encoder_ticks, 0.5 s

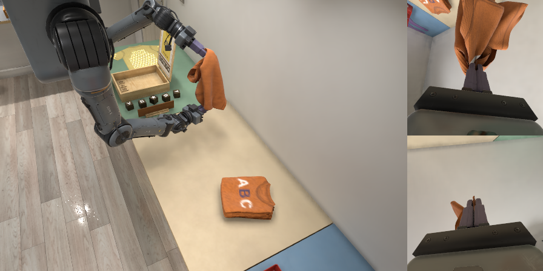R joints -1 -10 -22 59 3 23 -8, 528 37 998, 93 34 -10, -34 94 0, 7. L joints 15 24 -15 121 -62 -40 58, 513 68 1277, 60 -60 -53, 70 71 0, 5. Torso joints 786. Base. Camera 13 -880 1861, 34 62 -71, 90 -44 5
2038,1933,1798,2715,2084,2309,1954,7,2216,2319,1881,3421,1346,1593,2706,5,786,0,0,2048

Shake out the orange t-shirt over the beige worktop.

2028,1947,1796,2743,2076,2285,1957,3,2217,2322,1885,3418,1345,1600,2705,3,786,0,0,2048
